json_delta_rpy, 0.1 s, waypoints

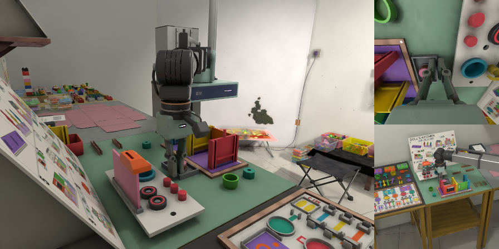R 659 -518 24, 0 0 -100, 3 -100 0, 6. Camera 1064 -766 269, -79 54 -28, 56 83 1

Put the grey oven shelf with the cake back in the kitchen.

{"arm": {"position": {"x": -0.1, "y": 0.0, "z": -0.7}, "rotation": {"roll": 0.2, "pitch": -0.1, "yaw": -0.6}, "grip": 0.00}}
